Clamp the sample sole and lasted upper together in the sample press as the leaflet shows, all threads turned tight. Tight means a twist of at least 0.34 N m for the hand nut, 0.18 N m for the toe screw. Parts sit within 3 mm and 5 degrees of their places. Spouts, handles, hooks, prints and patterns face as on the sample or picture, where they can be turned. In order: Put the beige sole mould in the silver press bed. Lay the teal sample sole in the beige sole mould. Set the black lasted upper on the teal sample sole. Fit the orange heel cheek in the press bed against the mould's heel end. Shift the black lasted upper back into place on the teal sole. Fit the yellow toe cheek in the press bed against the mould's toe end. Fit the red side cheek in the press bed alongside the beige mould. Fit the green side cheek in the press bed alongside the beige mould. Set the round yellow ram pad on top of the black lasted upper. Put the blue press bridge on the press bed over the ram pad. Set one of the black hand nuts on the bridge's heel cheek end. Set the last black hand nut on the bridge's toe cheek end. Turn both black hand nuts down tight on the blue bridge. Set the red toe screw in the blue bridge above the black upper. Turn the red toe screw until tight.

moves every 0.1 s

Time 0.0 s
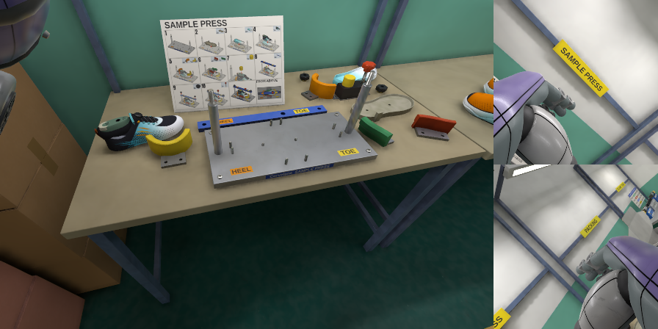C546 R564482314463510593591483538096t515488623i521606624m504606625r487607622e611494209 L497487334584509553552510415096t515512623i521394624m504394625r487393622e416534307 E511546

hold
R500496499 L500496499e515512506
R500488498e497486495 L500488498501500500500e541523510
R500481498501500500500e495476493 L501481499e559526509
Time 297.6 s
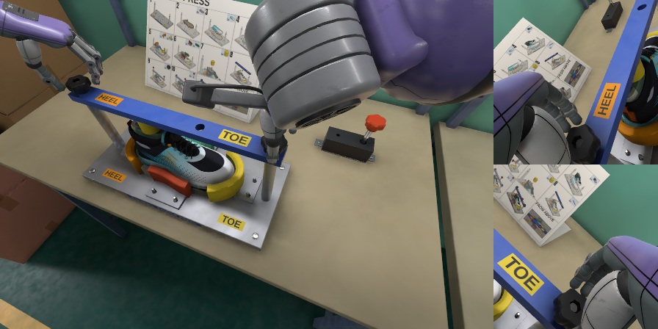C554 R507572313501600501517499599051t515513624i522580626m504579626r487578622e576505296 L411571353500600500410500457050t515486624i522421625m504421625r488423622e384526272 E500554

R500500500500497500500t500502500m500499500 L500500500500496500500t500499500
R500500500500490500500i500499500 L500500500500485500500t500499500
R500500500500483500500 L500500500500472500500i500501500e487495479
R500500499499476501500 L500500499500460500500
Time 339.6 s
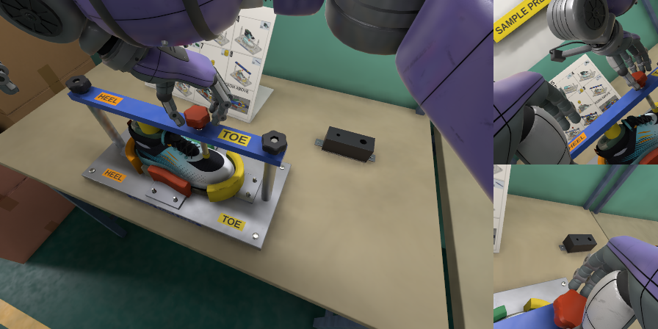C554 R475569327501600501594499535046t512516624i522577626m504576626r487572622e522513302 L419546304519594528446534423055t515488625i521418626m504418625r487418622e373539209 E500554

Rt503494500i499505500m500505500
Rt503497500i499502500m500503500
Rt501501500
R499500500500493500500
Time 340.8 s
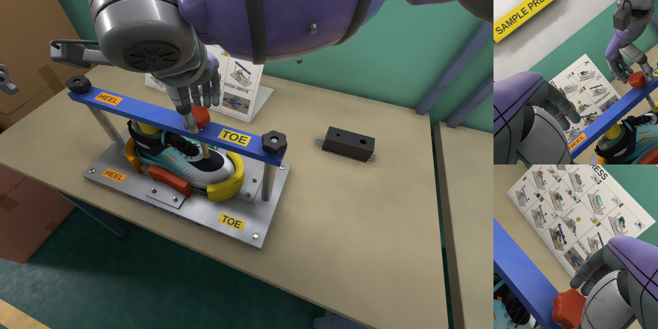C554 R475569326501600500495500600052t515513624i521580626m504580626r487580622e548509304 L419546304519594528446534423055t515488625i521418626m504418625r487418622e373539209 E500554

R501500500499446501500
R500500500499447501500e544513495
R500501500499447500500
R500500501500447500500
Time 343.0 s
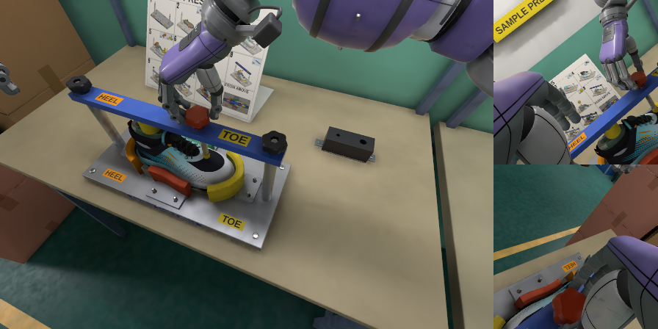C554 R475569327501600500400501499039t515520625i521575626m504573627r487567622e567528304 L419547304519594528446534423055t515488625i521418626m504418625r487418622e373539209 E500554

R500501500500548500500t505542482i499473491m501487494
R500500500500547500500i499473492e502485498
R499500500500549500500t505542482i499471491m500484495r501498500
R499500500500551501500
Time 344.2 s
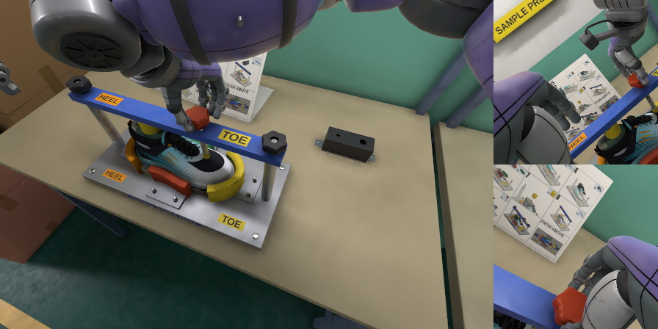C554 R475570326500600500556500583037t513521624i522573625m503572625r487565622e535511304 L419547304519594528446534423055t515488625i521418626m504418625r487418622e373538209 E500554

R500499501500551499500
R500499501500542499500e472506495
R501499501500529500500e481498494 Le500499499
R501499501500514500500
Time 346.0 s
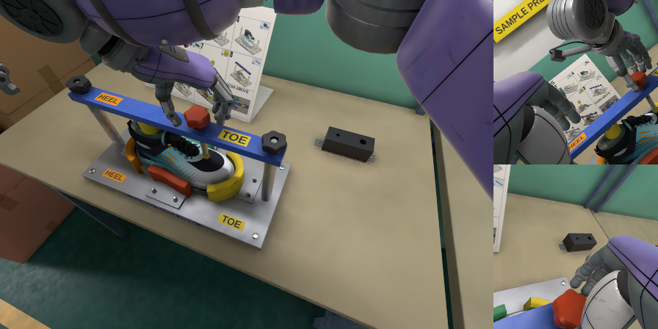C554 R475569326500600500594500535054t515512624i521581626m503580626r487580622e522512302 L419547304519594528446534423055t515488625i521418626m504418625r487418622e373538209 E500554

R500501500500481500500
R500500500500468500500
R500499500499457500500
R500499500499449500500
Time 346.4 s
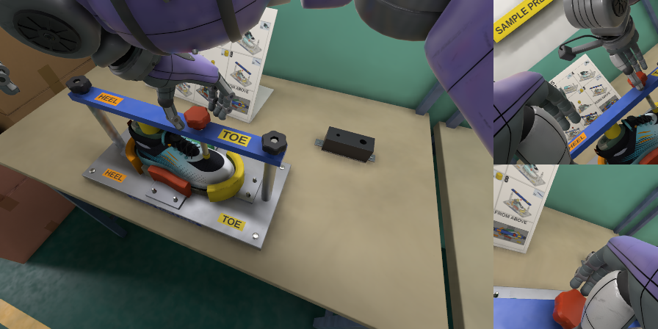C554 R475570326500600500573500568052t515513625i521581626m504580626r487580622e530510303 L419547304519594528446534423055t515488625i521418626m504418625r487418622e373538209 E500554

R501500500500446500500
R500500500500447500500
R500500500500447500500
R500500500499448500500
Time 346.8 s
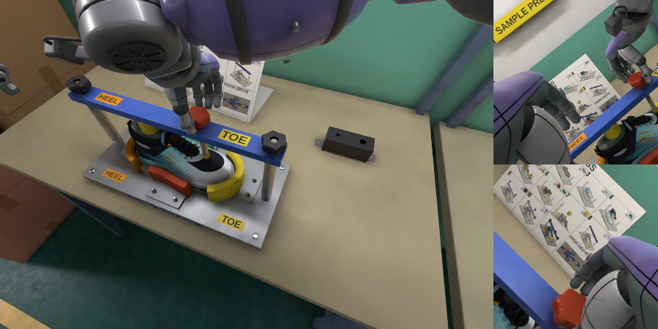C554 R475570327501600500506500600052t515513625i521581626m504580626r487580622e548509304 L419546304519594528446534423055t515488625i521418626m504418625r487418622e373538209 E500554

R501500500499447501500
R501500500499447501500
R501501500499447500500e539514494
R500500500500448500500
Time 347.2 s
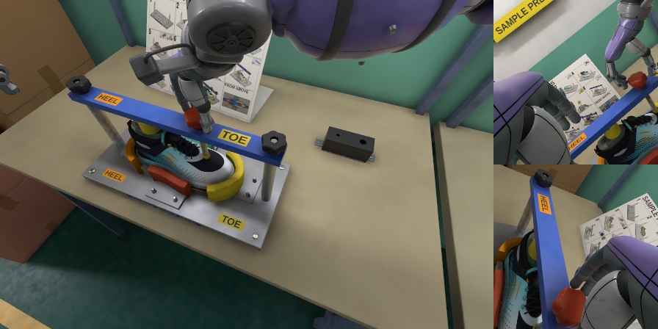C554 R475570326501600500436501577052t515513625i521581626m504580626r487580622e566514302 L419546304519594528446534423055t515488625i521418626m504418625r487418622e373538209 E500554

R500500501499451501500
R500500502499454501500
R500500502499454501500
R499500501500454500500
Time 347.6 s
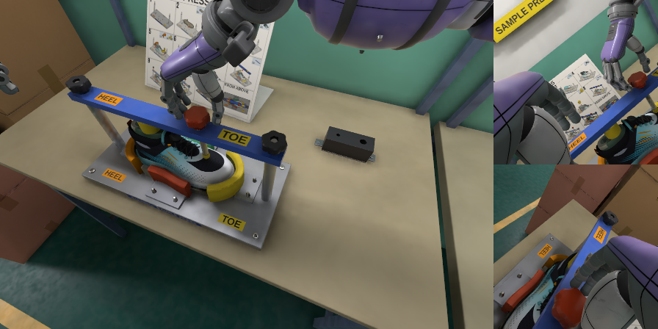C554 R475569326501600500402501521052t515513625i521581626m504580626r487580622e570522302 L419546304519594528446534423055t515488625i521418626m504418625r487418622e373538209 E500554

R499500500500458500500
R499500500500464500500e480513506
R500501500500478500500
R500500500500490500500
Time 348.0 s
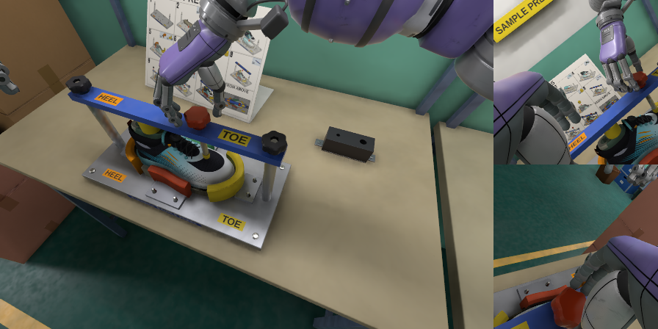C554 R475569326500600500404500473052t515513625i521581626m504580626r487580622e563528305 L419546304519594528446534423055t515488625i521418626m504418625r487418622e373538209 E500554

hold
R501500500
Rt500502500i500498500m500497500r500498500
R501501500501501500500t500508500i500492500m500491500r500492500
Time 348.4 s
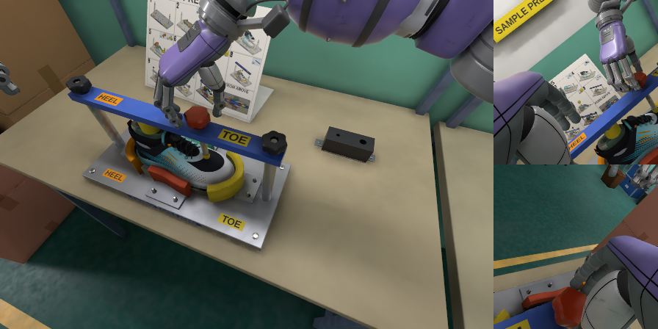C554 R475570326500600500404500471050t515514625i521579626m504578626r487579622e563529305 L419547304519594528446534423055t515488625i521418626m504418625r487418622e373538209 E500554

R501501500501503500500t500512500i500487500m500487500r500488500
R501501500501512500500t500511500i500486500m500488500r500488500
R501501500500524500500t500504499i499494498m500497498r500494500
R502501501500535500500t502522494i499487496m500493496e520481493
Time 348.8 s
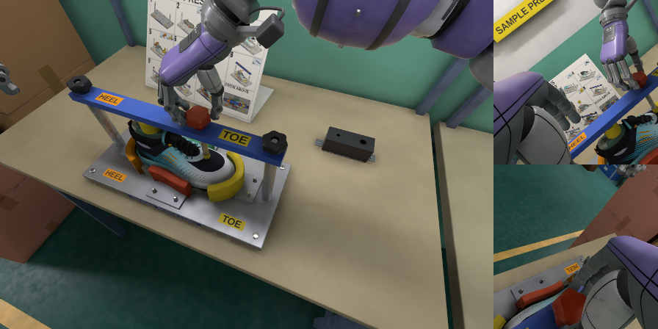C554 R475570326500600500400500493040t514519625i522574626m504573626r487567622e566527304 L419547304519594528446534423055t515488625i521418626m504418625r487418622e373538209 E500554

R502501501500543500500t504538487i499479493m500489495
R501500501501546500500t505542483i499474492m500486495
R500500500501547500500t505541483i498472491m501484495e501482497
R500500500500547501500r500498500
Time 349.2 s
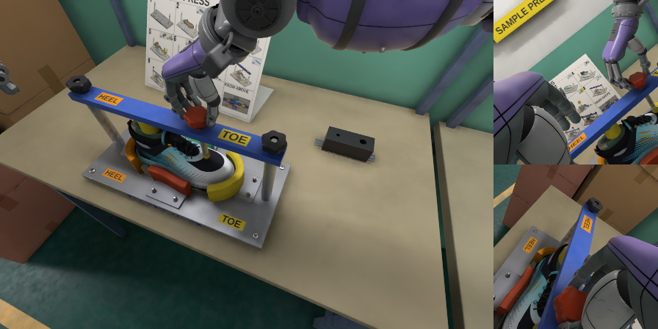C554 R475570326501600501415500553037t515522624i522574626m504573626r487567622e570517302 L419546304519594528446534423055t515488625i521418626m504418625r487418622e373538209 E500554

R500500501500550501500i498471491
R500500501500554501500
R500500501500555500500
R500499501500554500500
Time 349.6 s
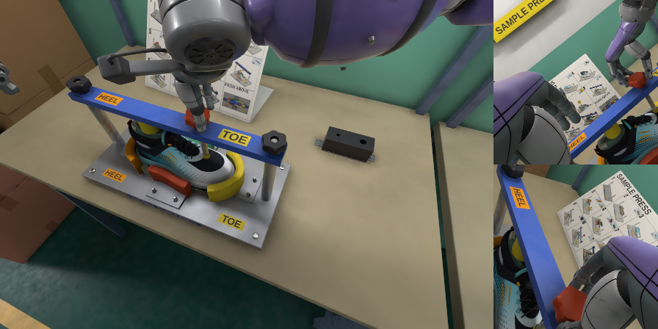C554 R475570326500600500473500596037t516521624i522574626m504573626r487565622e560514304 L419546304519594528446534423055t515488625i521418626m504418625r487418622e373538209 E500554

R500499501500554500500e451488503
R501499502501554500500
R501500501501553500500e451490497
R501499501500554500500
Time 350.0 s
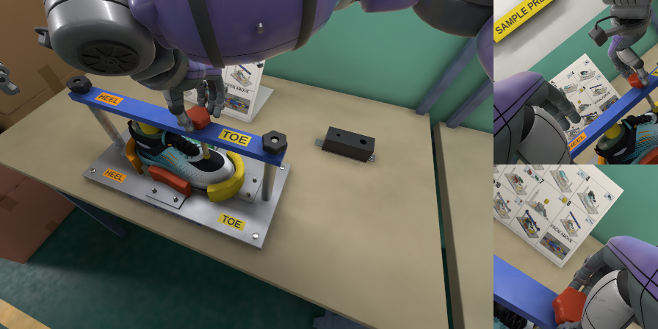C554 R475570326500600501546500589037t516520624i522573626m504572626r487565622e540511304 L419546304519594528446534423055t515488625i521418626m504418625r487418622e373538209 E500554

R501499501500554500500e457505496
R501499501500551500500t504543482i499473491 Le500503501
R501499501500543500500e471506496
R501499501500531500500e481499495
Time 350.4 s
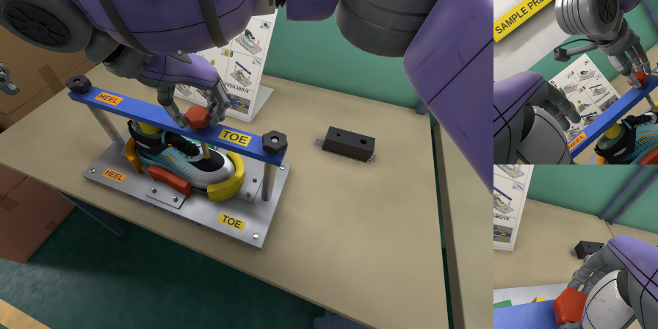C554 R475570326500600501590500543037t514520624i523573626m504572626r487565622e525514303 L419547304519594528446534423055t515488625i521418626m504418625r487418622e373539209 E500554

R502499501500517500500
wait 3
Rt504527492i498484496m500491497
Rt501505500i500497500m500498500
Rt500499500i500501500m500501500r500501500
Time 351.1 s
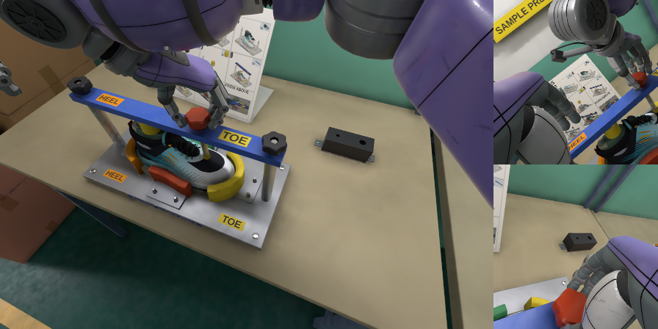C554 R475570326500600501594499534040t513518624i523573626m504572626r487565622e523514302 L419547304519594528446534423055t515488625i521418626m504418625r487418622e373539209 E500554

Rt500499500i500502500m500502500r500502500
Ri500503500m500503500r500503500
Rt500500499i500503500m500503500r500503500
Rt501495500i500507500m500507500r500510500
Rt502495500i499506500r500512500
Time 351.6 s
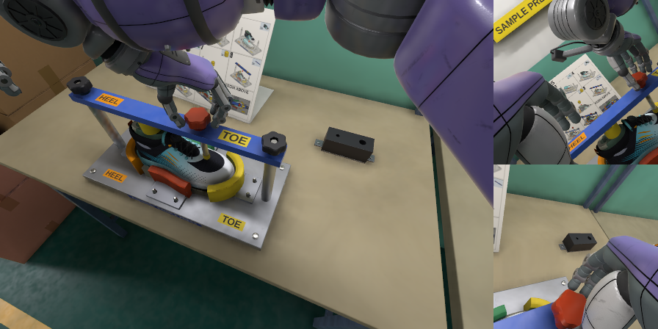C554 R475570327500600501594500534048t513515624i523577626m504577626r487570622e523513302 L419547304519594528446534423055t515488625i521418626m504418625r487418622e373539209 E500554

Rt502497500i498503499m500503499r500510500
Rt501500500
R499500500500496500500t500502500i499499500
R499500500500485500500
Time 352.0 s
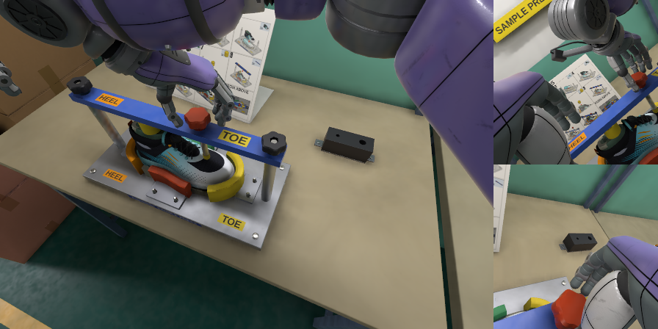C554 R475570327500600501593500536053t515512624i521580625m504580625r487580622e523513302 L419547304519594528446534423055t515488625i521418626m504418625r487418622e373539209 E500554

R500500500500471500500e518490502
R501500500500458500500
R501500500500451499500
R500499500500448500500
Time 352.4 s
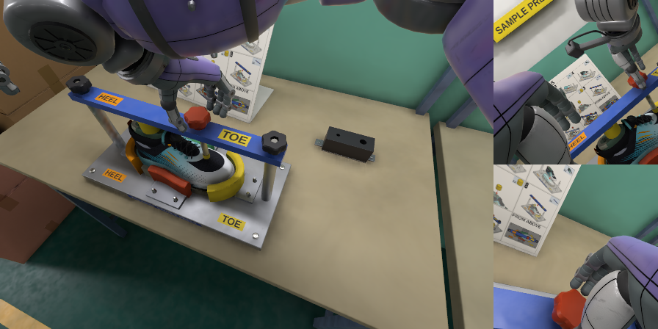C554 R475570327500600501562499578051t515513624i521580626m504580625r487580622e533509303 L419547304519594528446534423055t515488625i521418626m504418625r487418622e373539209 E500554

R500500500499448500500
R500500500499448500500e548508503
R501500500500448500500
R501501500500447500500e550510497
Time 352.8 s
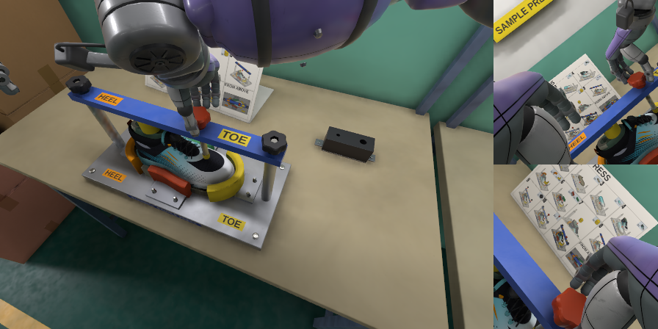C554 R475570326500600500493500600051t515513624i521580626m504580625r487580622e552511304 L419546304519594528446534423055t515488625i521418626m504418625r487418622e373539209 E500554

R501500500500448500500
R500500500499447500500
R500500500499449500500
R500500501500451500500e521513496
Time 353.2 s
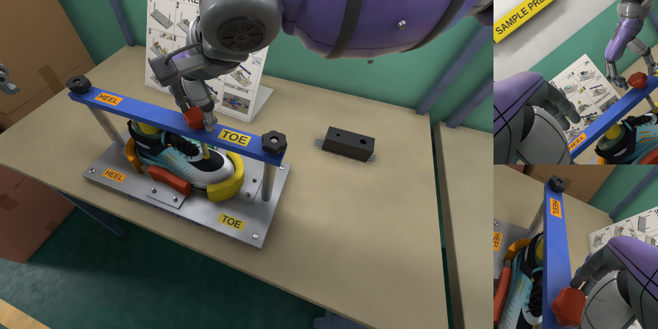C554 R475570326501600501428500569051t515513624i521580626m504580625r487580622e568515302 L419546304519594528446534423055t515488625i521418626m504418625r487418622e373539209 E500554

R500500501500454500500
R500500501499455500500
R500500501499454500500e493534506
R500501501499458500500
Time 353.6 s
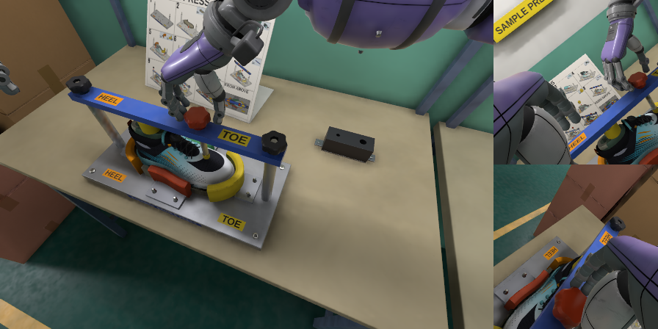C554 R475570326501600501401501513051t515513624i521580626m504580625r487580622e569524303 L419547304519594528446534423055t515488625i521418626m504418625r487418622e373539209 E500554

R500501501500463500500
R499500500500476500500
R499500499500489500500
hold
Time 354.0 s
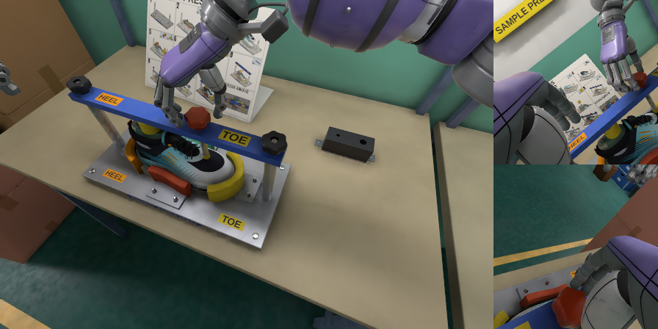C554 R475570326500600500403500476051t515513624i521580626m504580625r487580622e564530305 L419547304519594528446534423055t515488625i521418626m504418625r487418622e373539209 E500554

hold
R500500501t500501500i500499500m500499500r500499500
R500500501501502500500t500507500i500493500m500494500r500493500
R500500501501512500500t500512500i500488500m500488500r500488500
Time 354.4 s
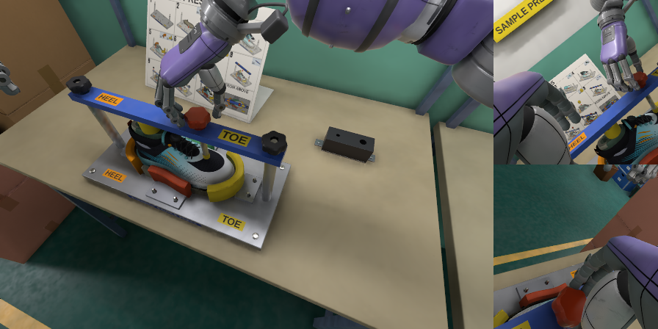C554 R475570327500600501402500478044t515517624i521576626m504576625r487576622e564530304 L419547304519594528446534423055t515488625i521418626m504418625r487418622e373539209 E500554

R500500501500525500500t500512500i500487500m500488500r500487500
R501500501500536500500t500501500i499498499m500496500r500495500e518482494
R501501500500544501500t502516496i499490497m500498498
R502501500500548501500t503533490i499481495m500494497
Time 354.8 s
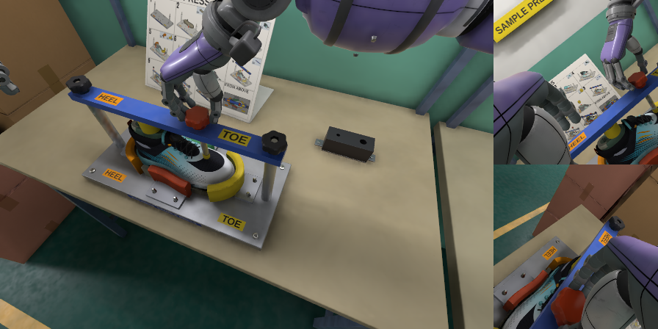C554 R475570326500600501405500530039t515520624i521574626m504573625r487568622e570524303 L419546304519594528446534423055t515488625i521418626m504418625r487418622e373539209 E500554

R501500500500549501500t505543483i499474492m500489496e500490499
R500500500500550500500t505540484
R499500501500551501500t505541483i498471491m500486496r500498500
R499500501500552500500
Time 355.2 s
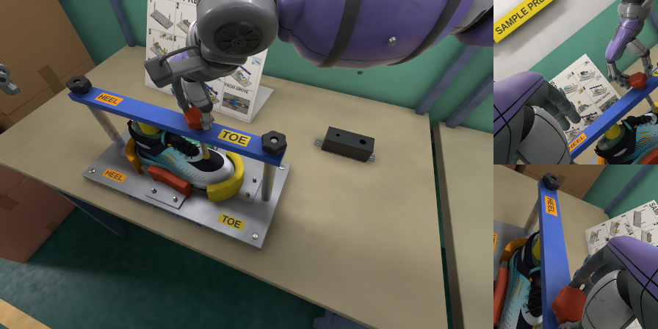C554 R475570326500600500446500584037t515522624i521574626m504572625r487568622e566520303 L419547304519594528446534423055t515488625i521418626m504418625r487418622e373539209 E500554

R499500502500554500500
R499500502500554500500e453487506
R500500502501554500500e451486503
R500500502500553499500e449484499
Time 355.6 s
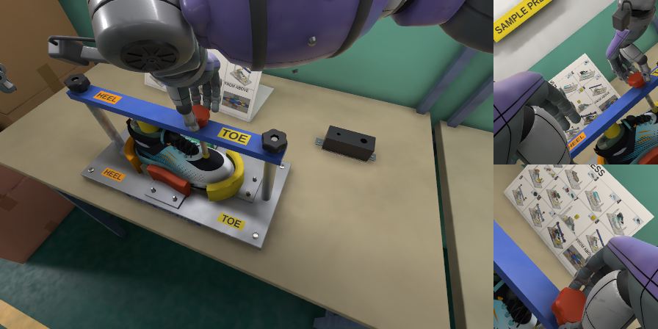C554 R475569326499600500518500598037t514521624i521574626m503572625r487567622e549515305 L419545304519594528446534423055t515488625i521418626m504418625r487418622e373538209 E500554

R500499502500553499500e450486496
R500500502500552500500e454493495
R501500502500552500500e459501495
R501499502500548500500
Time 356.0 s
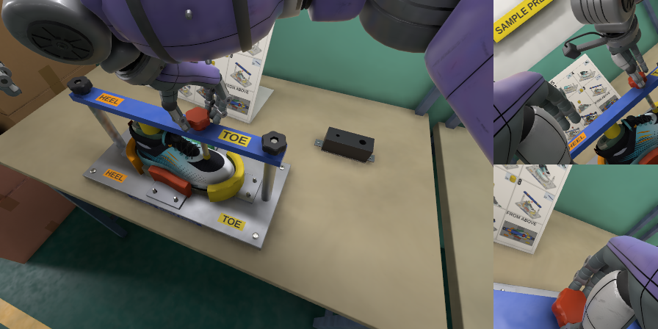C554 R475570327499600500579500562037t513520624i521573626m503572625r487567622e531513304 L419547304519594528446534423055t515488625i521418626m504418625r487418622e373538209 E500554

R501499502500540499500t508543482m501488496e472500494
R501499502500526499500
R501499501500513500500
hold
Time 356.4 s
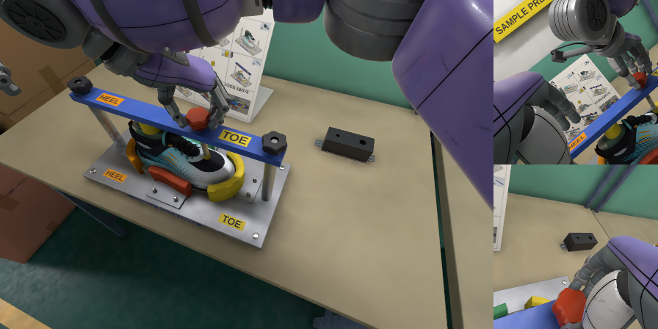C554 R475571326500600501594500534037t513521624i521573626m503572625r487567622e523514302 L419547304519594528446534423055t515488625i521418626m504418625r487418622e373539209 E500554

hold
R501499502t508542484i499474492
Rt504521495i500487497m501494498
Rt500499500i501500500m500500501
Ri500501500m500501500r500501500
Rt500499500i500502500m500502500r500502500
